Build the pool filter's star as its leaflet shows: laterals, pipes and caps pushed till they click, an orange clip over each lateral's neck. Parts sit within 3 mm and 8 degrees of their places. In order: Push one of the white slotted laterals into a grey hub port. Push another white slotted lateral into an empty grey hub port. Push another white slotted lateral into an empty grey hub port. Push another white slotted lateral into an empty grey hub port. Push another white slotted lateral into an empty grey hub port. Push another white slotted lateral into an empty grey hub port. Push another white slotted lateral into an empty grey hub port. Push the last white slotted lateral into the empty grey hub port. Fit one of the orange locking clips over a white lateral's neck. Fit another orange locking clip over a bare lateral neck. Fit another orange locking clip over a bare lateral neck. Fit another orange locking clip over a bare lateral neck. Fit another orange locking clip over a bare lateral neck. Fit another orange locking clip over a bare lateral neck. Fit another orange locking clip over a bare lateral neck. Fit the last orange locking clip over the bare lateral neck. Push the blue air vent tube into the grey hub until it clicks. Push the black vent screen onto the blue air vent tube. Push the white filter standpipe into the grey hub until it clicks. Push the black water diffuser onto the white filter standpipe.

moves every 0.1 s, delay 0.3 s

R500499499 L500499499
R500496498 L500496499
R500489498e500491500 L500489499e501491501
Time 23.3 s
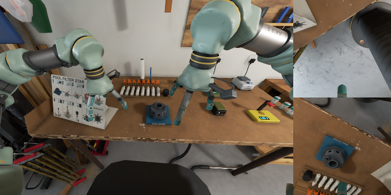C540 R534561312500600500400500506142t500418647i571541647m429541647e600523303 L455577327500600500600500494142t500582647i571459647m429459647e390533305 E504540

R501479498e500481500 L501479498e501481501
R501470499e500472500 L501470498e501472501
R501467499e500469500 L501467498e501469501
R500471499e500472501 L501470498e501471501
R500479498e500480501 L500479499e501479502
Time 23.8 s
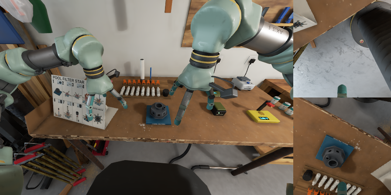C540 R534560312500600500400500506142t500418647i571541647m429541647e600522302 L455576327500600500600500494142t500582647i571459647m429459647e390532305 E504541

L500488499
hold
hold
hold
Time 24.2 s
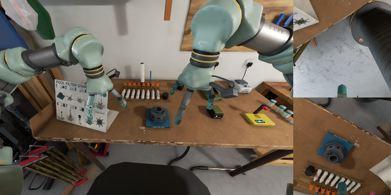C540 R534560312500600500400500506142t500418647i571541647m429541647e600522303 L455576327500600500600500494142t500582647i571459647m429459647e390532305 E504540

hold
hold
B499503495
B498507488
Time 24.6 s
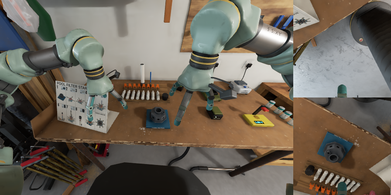C540 R534561312500600500400500506142t500418647i571541647m429541647e600523302 L455577327500600500600500494142t500582647i571459647m429459647e390533305 E504540

B497512478
B496516469
B494521460
B493526453
B492530446
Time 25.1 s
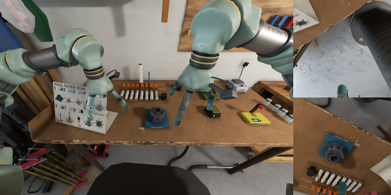C540 R534561312500600500400500506142t500418647i571541647m429541647e599523302 L455577327500600500600500494142t500582647i571459647m429459647e389533305 E504540

B492533438
B491537431
B491540426
B490543421
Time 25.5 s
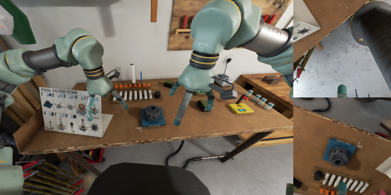C540 R534561312500600500400500506142t500418647i571541647m429541647e599523303 L455577327500600500600500494142t500582647i571459647m429459647e389533305 E504540

B490545417
B489547414
B489548412
B489549410
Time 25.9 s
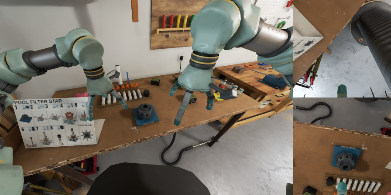C540 R534561312500600500400500506142t500418647i571541647m429541647e599523303 L455577327500600500600500494142t500582647i571459647m429459647e389533306 E504540

B489549409
R500499500 B490549410
B490548412
B490547414
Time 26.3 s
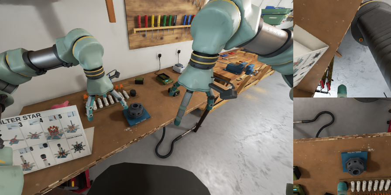C540 R534561312500600500400500506142t500418647i571541647m429541647e600523303 L455577327500600500600500494142t500582647i571459647m429459647e390533306 E504540

B489545417
B490543421
B491540426
B492537431
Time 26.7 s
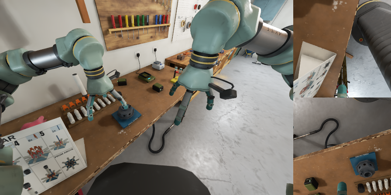C540 R534561312500600500400500506142t500418647i571541647m429541647e600523303 L455577327500600500600500494142t500582647i571459647m429459647e390533306 E504540

B492533438
B492529445
B493525453
B494521460
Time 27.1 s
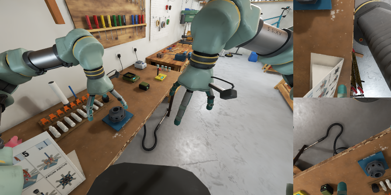C540 R534561312500600500400500506142t500418647i571541647m429541647e600523303 L455577327500600500600500494142t500582647i571459647m429459647e390533306 E504540

B496517469
B497512478
B498507487
hold
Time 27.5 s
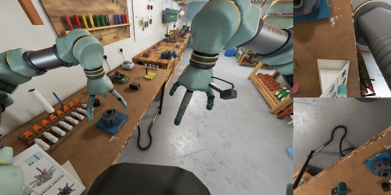C540 R534561312500600500400500506142t500418647i571541647m429541647e600523303 L455577327500600500600500494142t500582647i571459647m429459647e390533306 E504540

hold
hold
hold
hold
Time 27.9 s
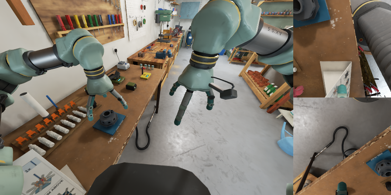C540 R534561312500600500400500506142t500418647i571541647m429541647e601523302 L455577327500600500600500494142t500582647i571459647m429459647e391533305 E504540

hold
E505499
E526497
E558492
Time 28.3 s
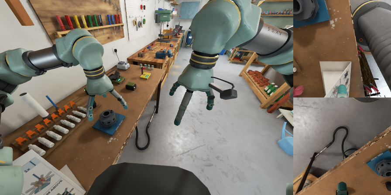C540 R534561312500600500400500506142t500418647i571541647m429541647e599523303 L455577327500600500600500494142t500582647i571459647m429459647e389533305 E504540

E591488
E610485
E609486
E587489
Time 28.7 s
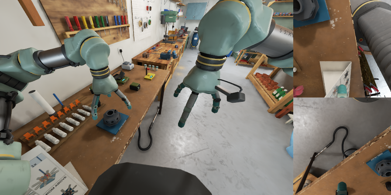C540 R540561309500600500401500514142t500418647i571541647m429541647e605523295 L462577330500600500599500486142t500582647i571459647m429459647e396533313 E508540

hold
hold
hold
hold
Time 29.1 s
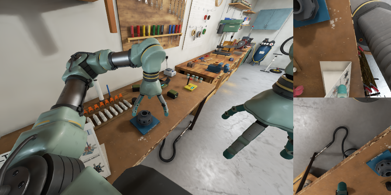C537 R569562285500600500416500554142t500418647i571541647m429541647e623524244 L507578336500600500585500447142t500582647i571459647m429459647e440534348 E533537

hold
hold
hold
B500502499
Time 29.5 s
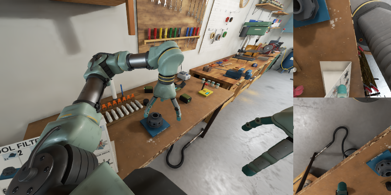C536 R574563278500600500421500561142t500418647i571541647m429541647e624525233 L517578334500600500579500439142t500582647i571459647m429459647e451534353 E538536

B501508496
B502514494
B502514494
hold
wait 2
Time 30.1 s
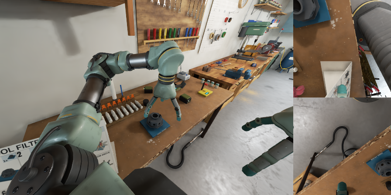C536 R574563278499600500421500561142t500418647i571541647m429541647e623525234 L517578335500600500579500439142t500582647i571459647m429459647e450534354 E538536

hold
hold
hold
hold
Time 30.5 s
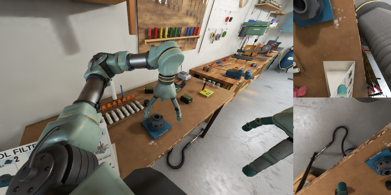C536 R574562277500600500421500561142t500418647i571541647m429541647e625525232 L517578334500600499579499439142t500582647i571459647m429459647e452534352 E538536

hold
hold
hold
hold
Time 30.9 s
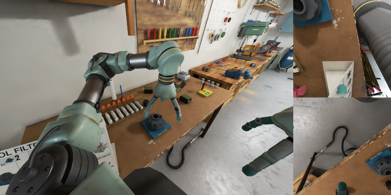C536 R574563278500600500421500561142t500418647i571541647m429541647e623525234 L517578334500600500579500439142t500582647i571459647m429459647e451534353 E538536

L487497503500498500500t500497500i497502500m503502500
L473497510500494500500t500488500i490506500m510506500
L460502516500485500500t500488500i490506500m510506500
L454507518500475500500t500490500i490505500m510505500
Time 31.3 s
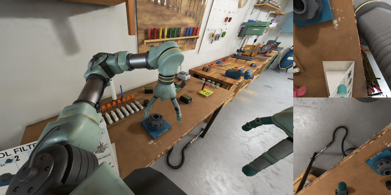C536 R574563278500600500421500561142t500418647i571541647m429541647e624525233 L517578334500600500579500439142t500582647i571459647m429459647e451534353 E538536

L456512517500465500500t500493500i490505500m510505500
L460514516500458500500t500495500i490506500m510506500
L464515514500454500500t500495500i491506500m509506500
L466515513500452501500t500494500i491506500m509506500
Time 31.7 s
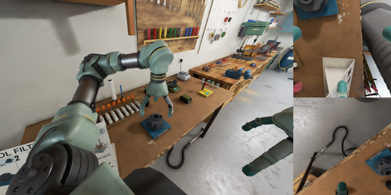C536 R574563278500600500421500561142t500418647i571541647m429541647e623525233 L508579338500600500586500449123t500569647i560465647m440465647e440536352 E538536

L467516512501452501500t500493500i490506500m510506500
L467517512500452501500t500492500i490506500m510506500
L467517512501452500500t500491500i490506500m510506500
L467517512500452500500t500491500i490506500m510506500
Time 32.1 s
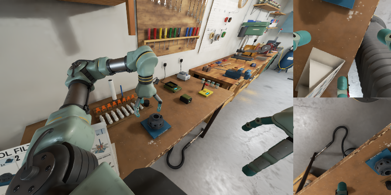C536 R574562278500600500421500561142t500418647i571541647m429541647e624525233 L496584343501600499600499491101t500562647i549472647m451472647e428541349 E538536

L467518512501451500500t500492500i489506500m511506500
L468518512500451500500t500491500i495502500m505502500
L468518512500451501500t500488500i495502500m505502500
L468518512500452501500t500488500
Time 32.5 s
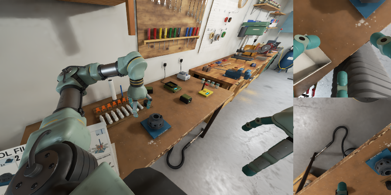C536 R574563278500600500421500561142t500418647i571541647m429541647e624525233 L486589347500600500592500540075t500552647i537479647m463479647e418547345 E538536

L468518512500452501500t500495499i491505498m509505498
L468519512501452500500t500482494i475515489m525515489
L469519512501451500500t500497500i501500500m499500500
L469519512501451500500
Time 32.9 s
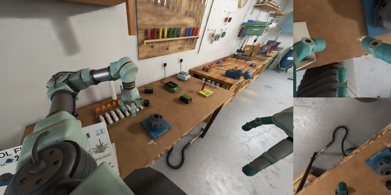C536 R574562278500600500421500561142t500418647i571541647m429541647e624525233 L477595351500600499561500580057t500539647i530482647m470482647e409551341 E538536

L469519512500451500500
L469519512500451500500
L468519512500451500500
L468519512500451500500
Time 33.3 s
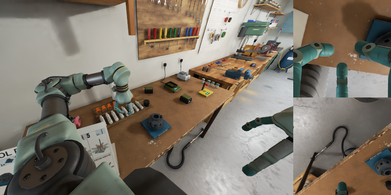C536 R574562278500600500421500561142t500418647i571541647m429541647e624525233 L467601355500600500515500599040t500531646i523487645m477487645e401554335 E538536

L468519512500452501500
L469519512500452501500
L469519512500452501500
L469519512501451500500
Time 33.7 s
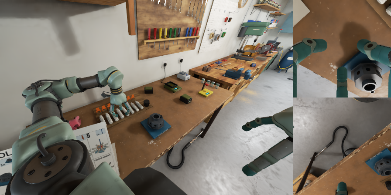C536 R574563278500600500421500561142t500418647i571541647m429541647e624525233 L458607359500600500465500593051t500533647i529483647m471483647e394555329 E538536

L469519512501451500500
L468519512501451500500
L468519511501452500500
L468519511500451500500
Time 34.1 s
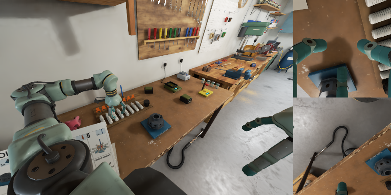C536 R574563278500600500421500561142t500418647i571541647m429541647e624525233 L448613363500600499424500565051t500533647i529483647m471483647e390555324 E538536

L468519512500451500500
L468519512500451500500
L468519512501452500500e496503495
Re500501501 L467519513501454500500e497504495
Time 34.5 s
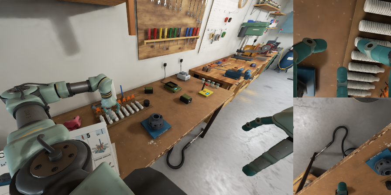C536 R574562278500600500421500561142t500418647i571541647m429541647e624525233 L439620367500600500402500520051t500533647i529483647m471483647e387554320 E538536

L463521514500459500500
L459523516500466500500
L462526515500476501500
L468526512501486501500
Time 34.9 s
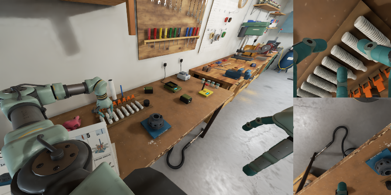C536 R575562278500600500421500561142t500418647i571541647m429541647e624524233 L429626371500600500404500470051t500533647i529483647m471483647e385553318 E538536

L480519507
hold
hold
L499499498500500500500
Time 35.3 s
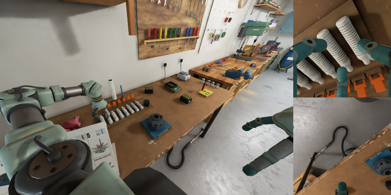C536 R575562278500600500421500561142t500418647i571541647m429541647e624525233 L418634376500600500418500443051t500533647i529483647m471483647e385554317 E538536

hold
hold
L500500497
L500502496
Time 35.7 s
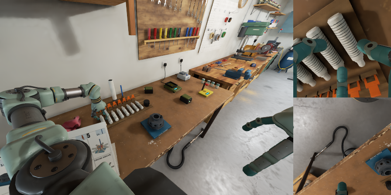C536 R575562278500600500421500561142t500418647i571541647m429541647e624525233 L415637377500600500419500441051t500533647i529483647m471483647e385555317 E538536

L500507495
L500511495
L500519496
L500525498
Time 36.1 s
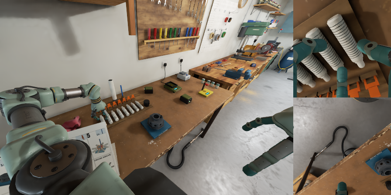C536 R575562278500600500421500561142t500418647i571541647m429541647e624525233 L415637377500600500419500441051t500533647i529483647m471483647e385555317 E538536

L500527499
L500525499
L501517498
hold
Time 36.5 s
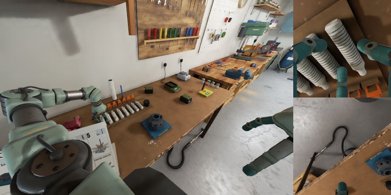C536 R575562278500600500421500561142t500418647i571541647m429541647e624525233 L415643376500600500419500441051t500533647i529483647m471483647e385555318 E538536

hold
Lt500495500i496502500m504502500
Lt500488500i489506500m511506500
L500499499t500488500
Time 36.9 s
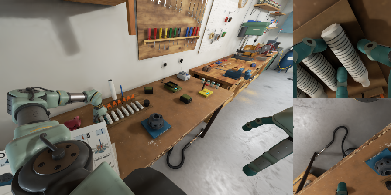C536 R575562278500600500421500561142t500418647i571541647m429541647e624525233 L415649376500600500419500441051t500533647i529483647m471483647e387556320 E538536

Lt500494498i493504498m507504498
Lt500478488i475516484m525516484
Lt500464476i461525465m539525465
Lt500459470i459526457m541526457
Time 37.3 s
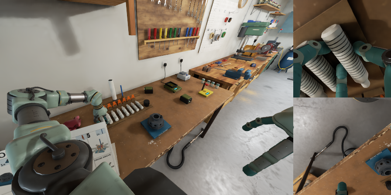C536 R575562278500600500421500561142t500418647i571541647m429541647e624525233 L415649376500600500419500441036t500526648i522486647m478486647e387557320 E538536

Lt500458469i471524466m529524466
Li473523470m528523469
Lt500458469
hold
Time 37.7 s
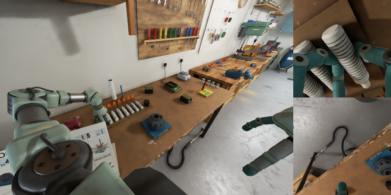C536 R575562278500600500421500561142t500418647i571541647m429541647e624525233 L415649376500600500419500441016t500525646i505490638m495490638e387557320 E538536

hold
hold
hold
L500496497
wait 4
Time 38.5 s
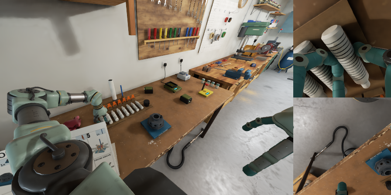C536 R575562278500600500421500561142t500418647i571541647m429541647e624525233 L415649376500600500419500441016t500525646i505489638m495489638e387557320 E538536

L501485499
L504472500500501500500
L513462503500507500500
L524461506500516500500
L533468509500528500500
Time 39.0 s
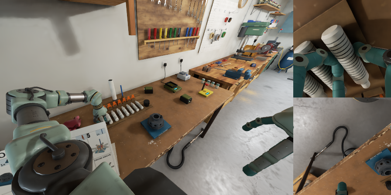C536 R575562278500600500421500561142t500418647i571541647m429541647e624525233 L415648376500600500419500441016t500525646i505489638m495489638e387556320 E538536

L537477511500538499500
L537484511499545499500
L538489511499548499500
L537491511500550499500
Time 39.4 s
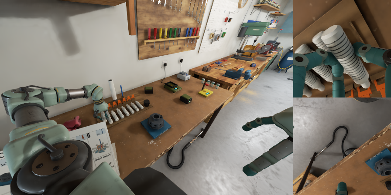C536 R575562278500600500421500561142t500418647i571541647m429541647e625525233 L420638378500600500413500452016t500525646i505489638m495489638e387555320 E538536

L538493510500550499500
L538494510500551499500
L538495510500551499500e525505524
L538496511501551499500e527503525
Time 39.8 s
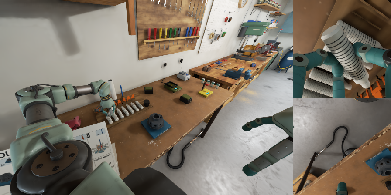C536 R575562278500600500421500561142t500418647i571541647m429541647e624525233 L431634381501600499400501497016t500525646i505489638m495489638e392557325 E538536

L538497511501550499500
L538497511501550499500
L537498511500550499500
L537498511500551499500
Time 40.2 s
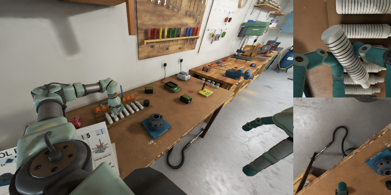C536 R574563278500600500421500561142t500418647i571541647m429541647e624525233 L443633385501600498412502548016t500525646i505489638m495489638e398559332 E538536

L538499511501551499500
L538500511501551498500
L538500511501550498500
L538501511501550498500
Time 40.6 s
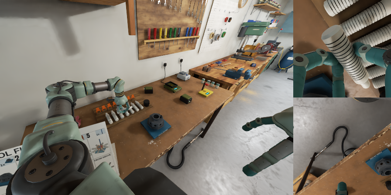C536 R574562278500600500421500561142t500418647i571541647m429541647e624525233 L454633389501600498447503585016t500525646i505489638m495489638e406559338 E538536

L537501511501550498500
L537502511501551498500
L537502511501551498500
L538503511501550498500
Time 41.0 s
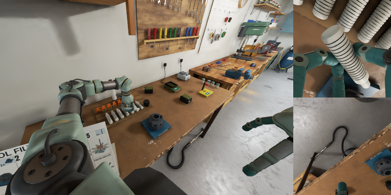C536 R574562278500600500421500561142t500418647i571541647m429541647e624525233 L465633393502600497497503600016t500525646i505489638m495489638e415560344 E538536

L539504510501548498500
L541507511501541499500
L543509510501533499500
L539510503501521499500
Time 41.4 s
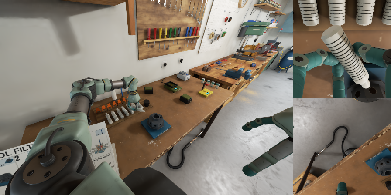C536 R574562278500600500421500561142t500418647i571541647m429541647e624525233 L476635396503600497548501588016t500525646i505489638m495489638e426561349 E538536

L530510496
L518507492
hold
hold
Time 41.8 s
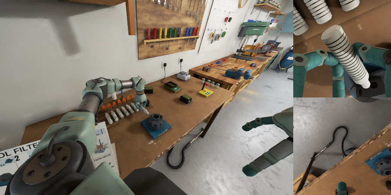C536 R574562278500600500421500561142t500418647i571541647m429541647e624525233 L488637400503600496577500564016t500525646i505489638m495489638e438562353 E538536

hold
hold
hold
L501498498
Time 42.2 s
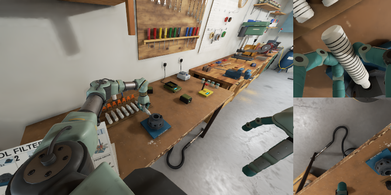C536 R574562278500600500421500561142t500418647i571541647m429541647e624525233 L493640398503600497580500561016t500525646i505489638m495489638e441564353 E538536

L503499496
L504499494
L505499492
L505499492499500500500
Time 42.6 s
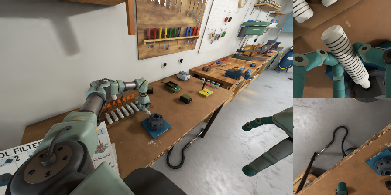C536 R574562278500600500421500561142t500418647i571541647m429541647e624525233 L493640398503600497579500561016t500525646i505489638m495489638e441564353 E538536

L505498492
L505498492
L505498491
L505498491
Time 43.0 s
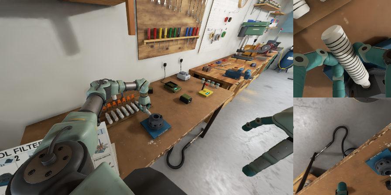C536 R574562278500600500421500561142t500418647i571541647m429541647e624525233 L494640397503600496579500561016t500525646i505489638m495489638e441564353 E538536

L505498491
L505498492
L505498492
L505498492
